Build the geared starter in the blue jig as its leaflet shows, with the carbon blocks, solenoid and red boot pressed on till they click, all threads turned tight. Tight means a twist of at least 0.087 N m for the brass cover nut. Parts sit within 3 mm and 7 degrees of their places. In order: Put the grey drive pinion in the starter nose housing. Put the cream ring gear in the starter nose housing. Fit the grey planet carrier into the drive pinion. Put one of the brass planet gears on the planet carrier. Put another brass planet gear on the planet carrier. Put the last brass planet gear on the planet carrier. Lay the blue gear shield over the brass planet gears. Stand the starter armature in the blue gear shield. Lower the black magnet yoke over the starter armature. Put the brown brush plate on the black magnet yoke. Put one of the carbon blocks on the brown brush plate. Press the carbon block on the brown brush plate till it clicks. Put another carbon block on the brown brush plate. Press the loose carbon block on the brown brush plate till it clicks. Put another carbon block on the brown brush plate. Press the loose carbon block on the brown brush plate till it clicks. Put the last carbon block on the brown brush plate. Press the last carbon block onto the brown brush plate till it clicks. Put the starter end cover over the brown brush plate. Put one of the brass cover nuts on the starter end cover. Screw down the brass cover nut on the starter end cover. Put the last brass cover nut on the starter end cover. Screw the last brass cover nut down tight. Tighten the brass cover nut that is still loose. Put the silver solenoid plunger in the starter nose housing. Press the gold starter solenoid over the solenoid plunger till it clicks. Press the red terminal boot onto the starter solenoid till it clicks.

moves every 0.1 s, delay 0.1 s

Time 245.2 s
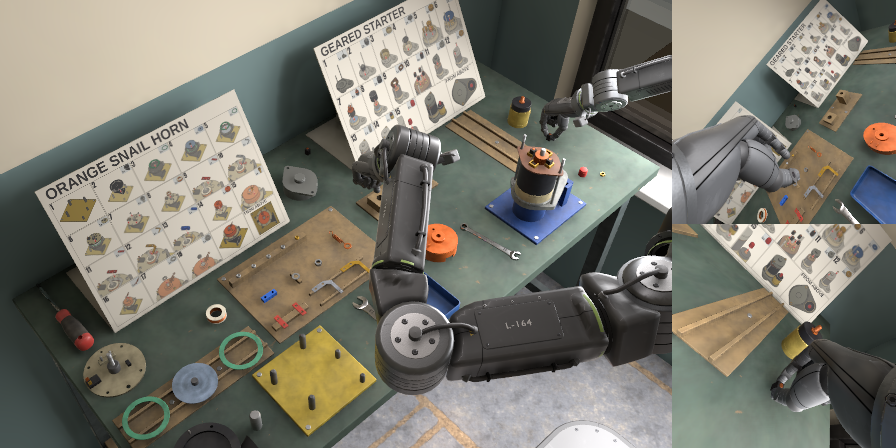C548 R624784577500600500432500573000t513532604i514550605m505537558r492534552l483533547e693697529 L519720467500600500544500410008t513475605i513446605m506463562r492467556l482467550e525692372

hold
Rm500500497r500500498l500500498
R500493499
R500481499
R500466499m500501498r500501498l500501498
R501451499
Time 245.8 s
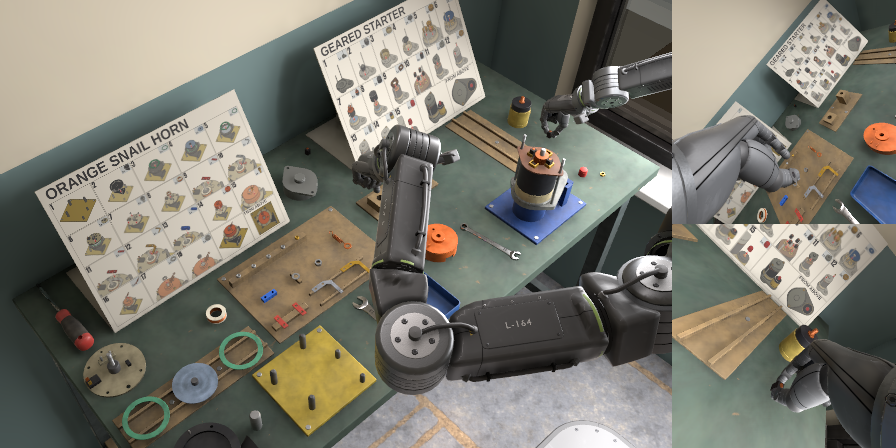C548 R624779577500600500432500573000t513532604i514550605m505537554r492533550l482533545e695694529 L519720467500600500544500410008t513475605i513446605m506463562r492467556l482467550e525692372

R500442495e517473498
R498439490500500499500e516472496
R494444479t502510497r500501499l500501499e514477496
R489453466500501499500e512483496
R485464454500502500500e507487497
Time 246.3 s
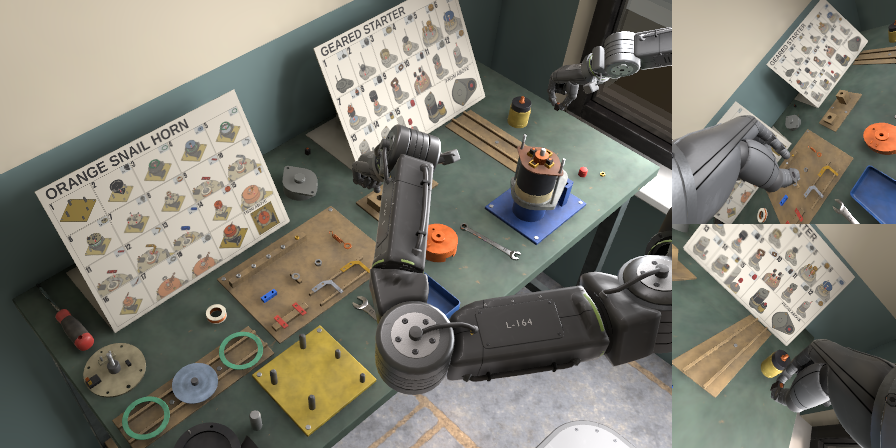C548 R622756571500600501432500574000t513532604i514550605m505538553r492535548l482535543e703684527 L519720467500600500544500410008t513475605i513446605m506463562r492467556l482467550e525691372

R482474446501502500500e501491499
R480481442501502500500r499501499
R479484440
R479485440500502500500
R480486440500502500500
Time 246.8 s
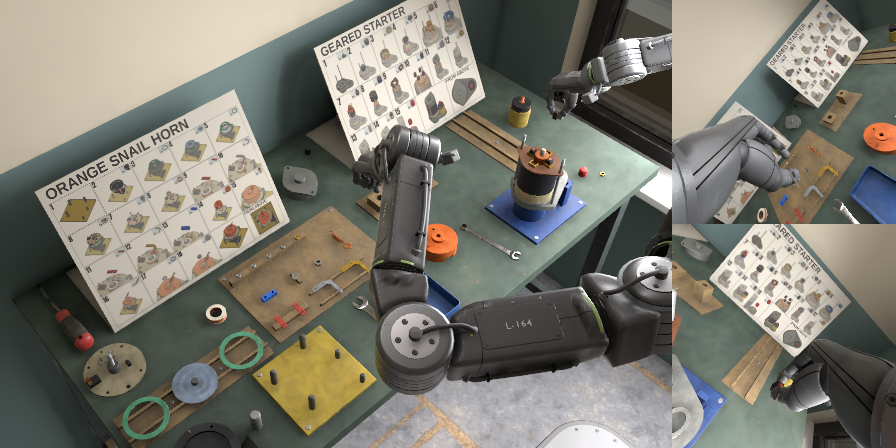C548 R614747548500600502435498576000t513532604i514550605m505538553r491536547l482535542e702681528 L519720467500600500544500410008t513475605i513446605m506463562r492467556l482467550e525692372

R480486440500502500500
R480486440501502500500e467490507
R482487446
R485489457
R490493471500501500500
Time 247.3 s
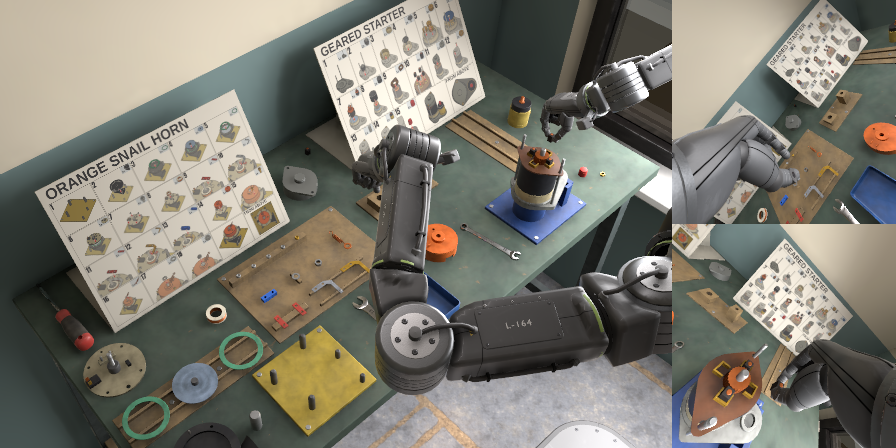C548 R606741525500600504437497577000t513532604i514550605m505538553r491536547l482535542e690678530 L519720467500600500544500410008t513475605i513446605m506463562r492467556l482467550e525691372

R495496484
hold
R501500498
hold
hold
hold
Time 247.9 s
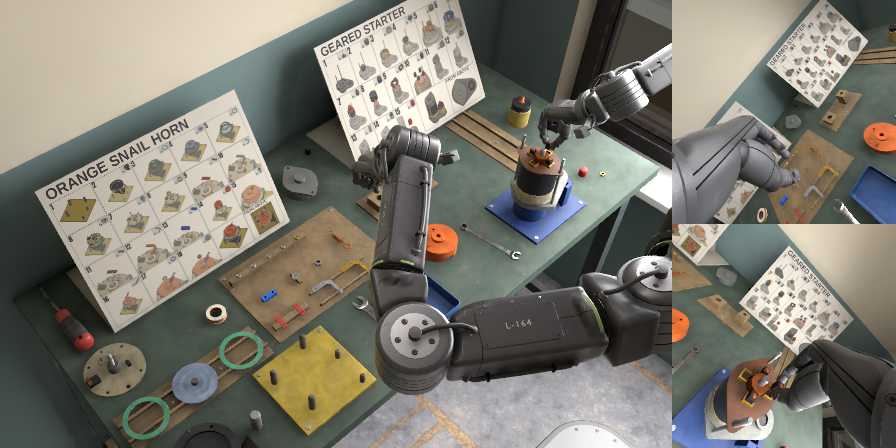C548 R604740521500600504437497578000t513532604i514550605m505538553r491536547l482535542e687677530 L519720467500600500544500410008t513475605i513446605m506463562r492467556l482467550e525691372

hold
R502500501502499501500
R502500502505499502500
R502502501506499504500
R502504499506499504500
R502505499
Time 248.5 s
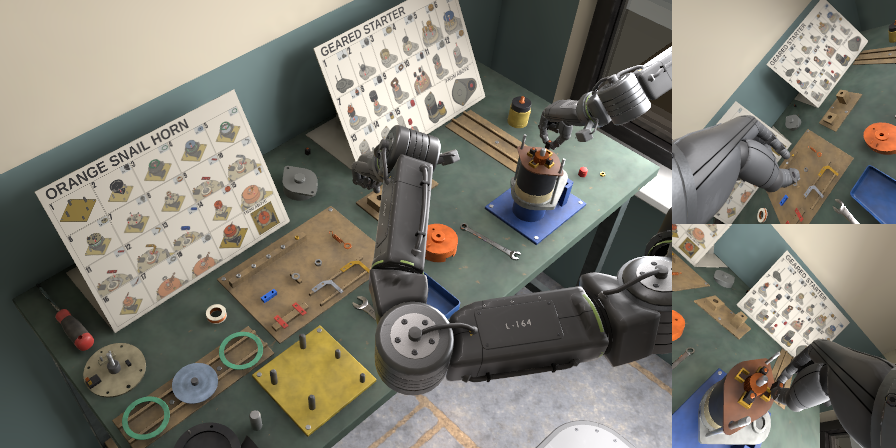C548 R605741522497600509436491577000t513532604i514550605m505538553r491536547l482535542e688679530 L519720467500600500544500410008t513475605i513446605m506463562r492467556l482467550e525691372

R501504499
R501504499
R500505499
hold
hold
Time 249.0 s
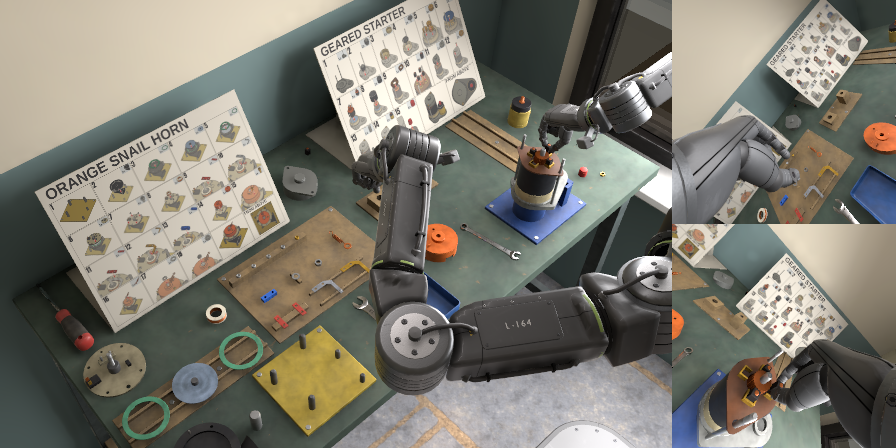C548 R605743522496599511436489576000t513532604i514550605m505538553r491536547l482535542e688680530 L519720467500600500544500410008t513475605i513446605m506463562r492467556l482467550e525691372

hold
hold
R501500499501500502500
R501500499501499503500
R501501499
R501502499501500501500
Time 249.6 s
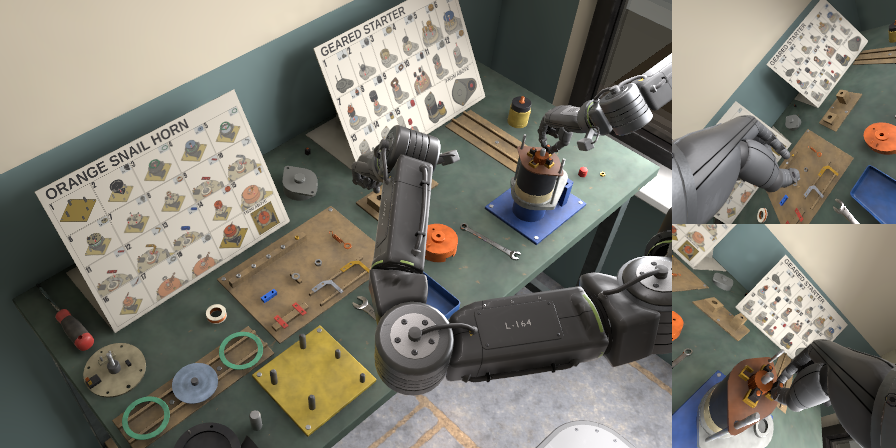C548 R604744522494599512436487576000t513532604i514550605m505538553r491536547l482535542e688681530 L519720467500600500544500410008t513475605i513446605m506463562r492467556l482467550e525691372

hold
R501502499
hold
hold
R502501499
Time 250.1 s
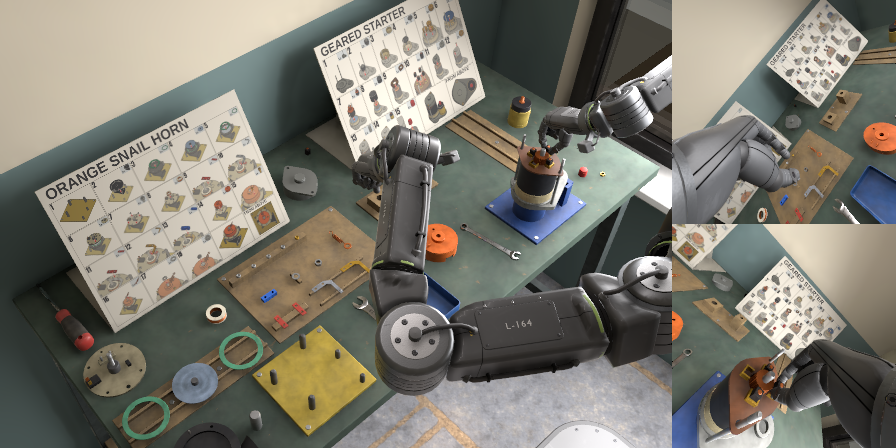C548 R605744521493599513436486576000t513532604i514550605m505538553r491536547l482535542e688682531 L519720467500600500544500410008t513475605i513446605m506463562r492467556l482467550e525691372

hold
R502502499499500500500
R501502500498500499500
R501502501496500497500
R500503501495500496500e496494500
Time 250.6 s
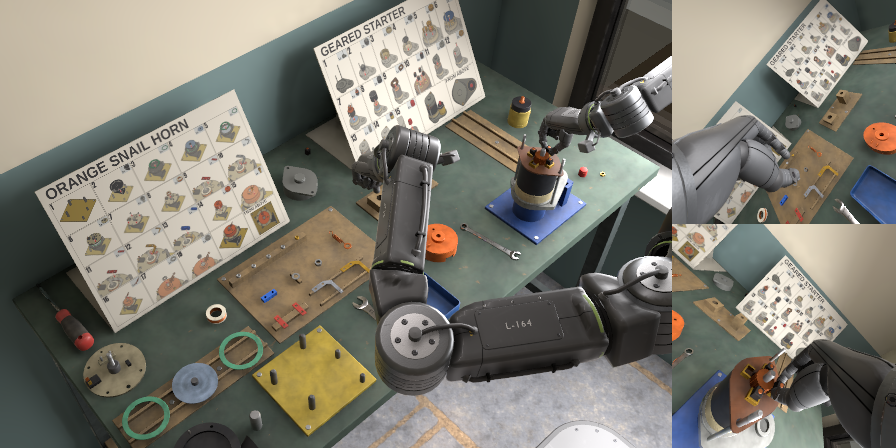C548 R605744521494599511436487576000t513532604i514550605m505538553r491536547l482535542e688682530 L519720467500600500544500410008t513475605i513446605m506463562r492467556l482467550e525691372

R500503501496500496500
hold
hold
hold
hold
R501500500
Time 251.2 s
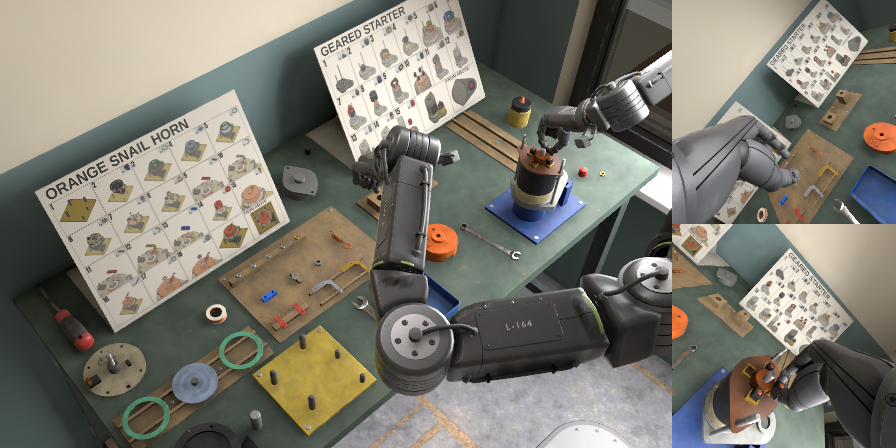C548 R605744522497600507436493576000t513532604i514549604m505538553r491536547l482535542e687680530 L519720467500600500544500410008t513475605i513446605m506463562r492467556l482467550e525692372

R501499500
R501497500
R501497499
R502497499
hold
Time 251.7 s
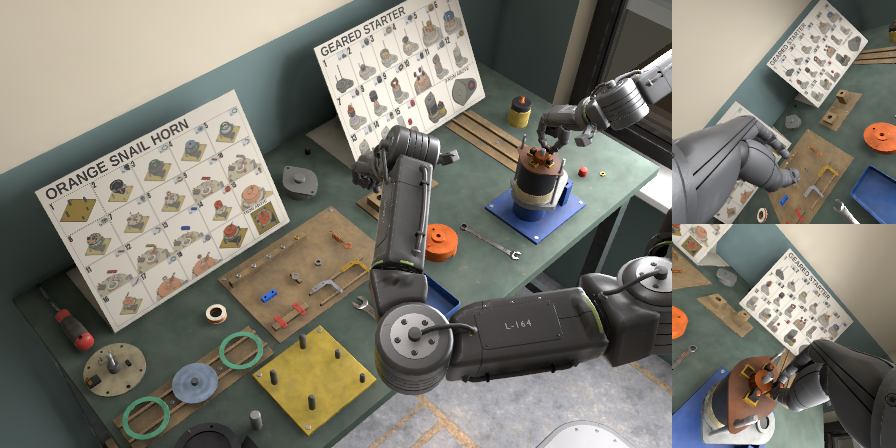C548 R605744522498600507436493576000t513532604i514549605m505538553r491536547l482535542e687679530 L519720467500600500544500410008t513475605i513446605m506463562r492467556l482467550e525692372

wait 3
R500499499
R500499498499499499500
R500500498
hold
R501501499
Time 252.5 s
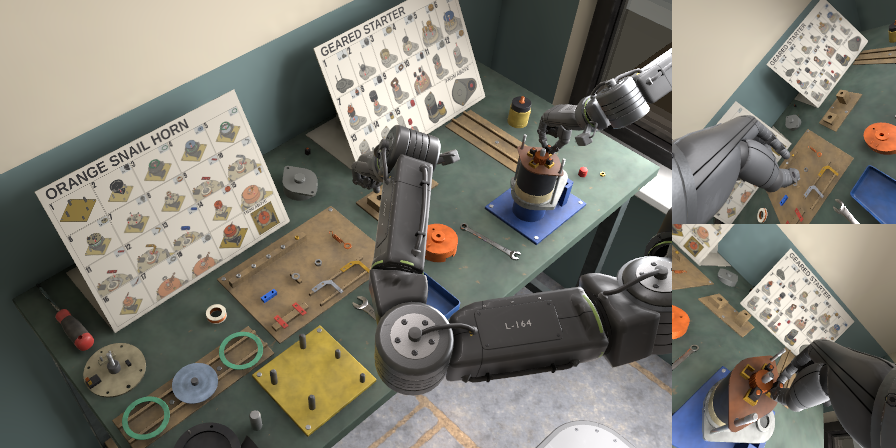C548 R605743521499600506435494576000t513532604i514549605m505538553r491536547l482535542e687679530 L519720467500600500544500410008t513475605i513446605m506463562r492467556l482467550e525692372

R501502499
hold
hold
R502500499
hold
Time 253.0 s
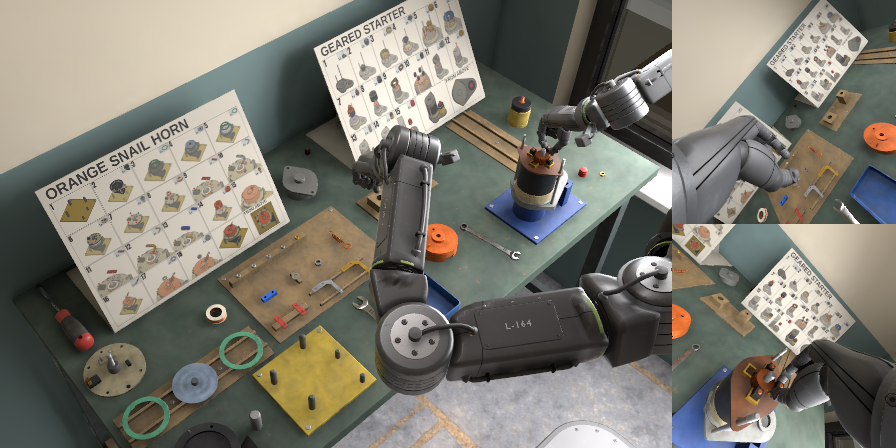C548 R605744521499600506435494576000t513532604i514549605m505538553r491536547l482535542e687679530 L519720467500600500544500410008t513475605i513446605m506463562r492467556l482467550e525692372

hold
R501500499499500499500
R500501500497500497500
R499501501495500496500
hold
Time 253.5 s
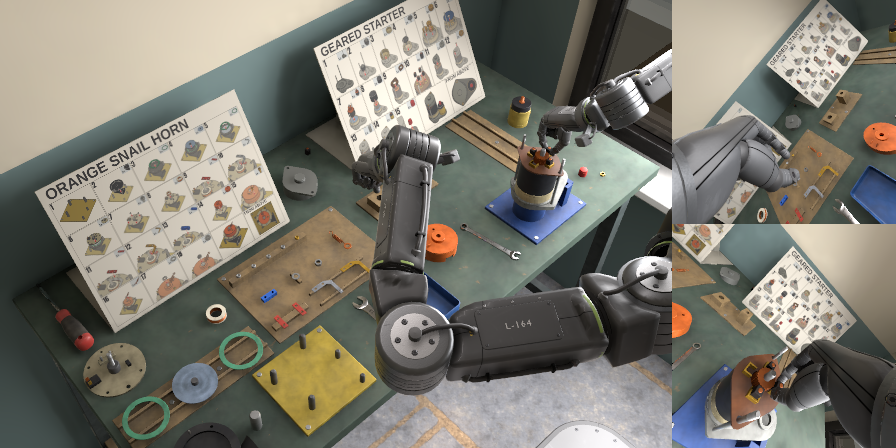C548 R605744521500600505435496576000t513532604i514550605m505538553r491536547l482535542e687679530 L519720467500600500544500410008t513475605i513446605m506463562r492467556l482467550e525692372

R500500500498500498500
hold
hold
hold
Rt501505499i500495499
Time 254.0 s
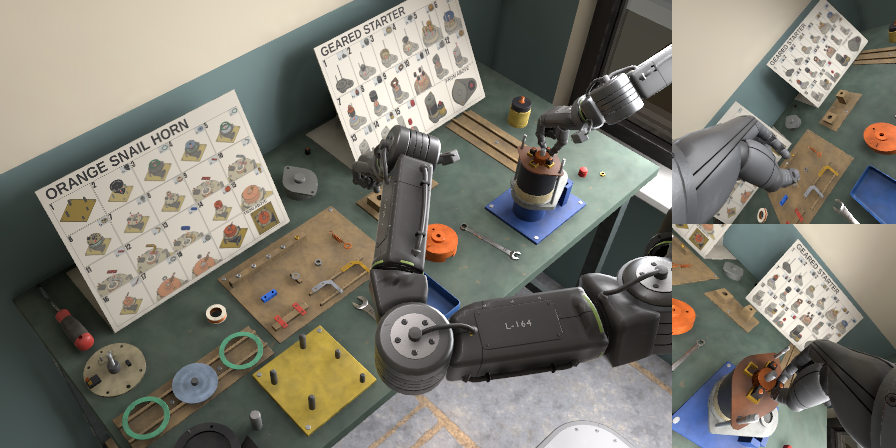C548 R605745521503600502435501576000t513532604i514550605m505538553r491536547l482535542e686679530 L519720467500600500544500410008t513475605i513446605m506463562r492467556l482467550e525692372

Rt500499500i500499500
Ri500501500
Rt500498500i500501500
Rt500498500i500502500
Ri500502500
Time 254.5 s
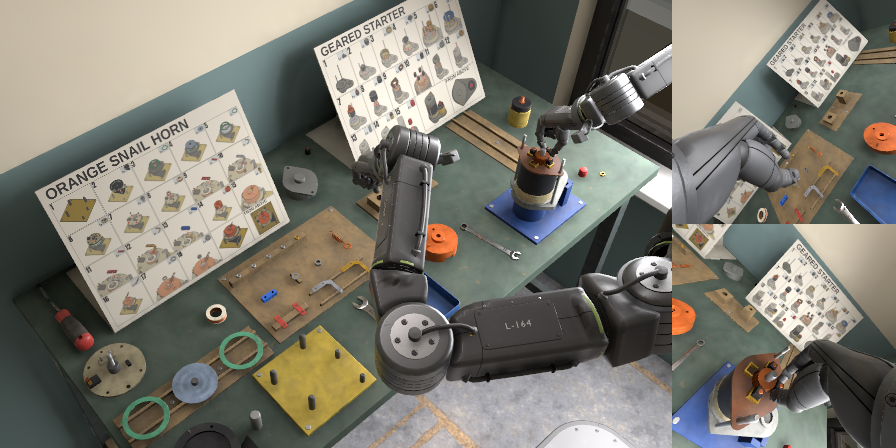C548 R604745521503600502435501576003t513529605i513551605m505538553r491536547l482535542e686679530 L519720467500600500544500410008t513475605i513446605m506463562r492467556l482467550e525692372

hold
Rt500497500m500498503r500499503l500499503
Rm500499506
Rm500500505r500498506l500498505
Rm500500503r500499503l500499502
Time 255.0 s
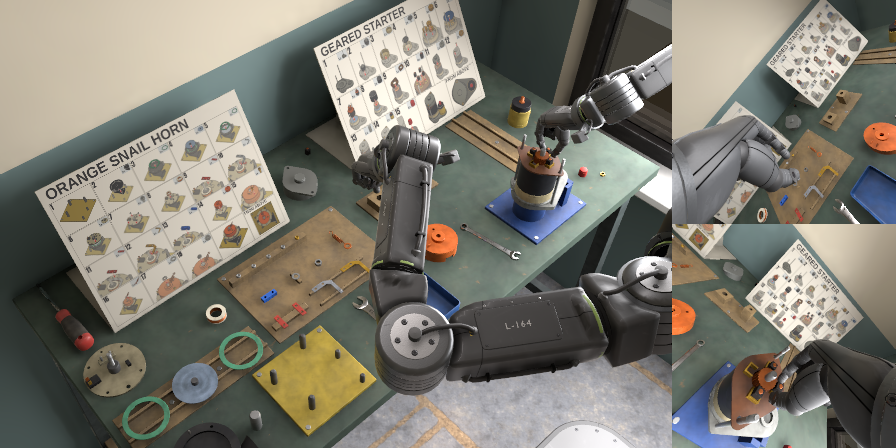C548 R604745521503600502435501576006t513526605i513553605m505536558r491535550l482534546e686679530 L519720467500600500544500410008t513475605i513446605m506463562r492467556l482467550e525692372

Rt500499500i499500500m500500502
Rm500500502r500500502l501500501
Rr500499502
Rm500500502r500499502
Rr500500502l500500501
R501498500m500500502l500500501
R502492499l500500501
R503486498l500500501
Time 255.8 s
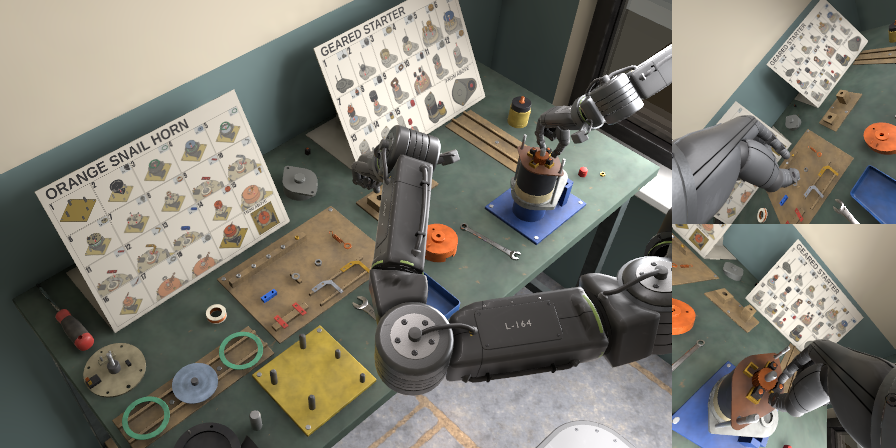C548 R604744521503600502435501576007t513525605i513553605m506536561r491533555l482533549e686678530 L519720467500600500544500410008t513475605i513446605m506463562r492467556l482467550e525692372

R506487494500500501500l500500501
R508493491500500502500
R508501492
R505506495
R504508499
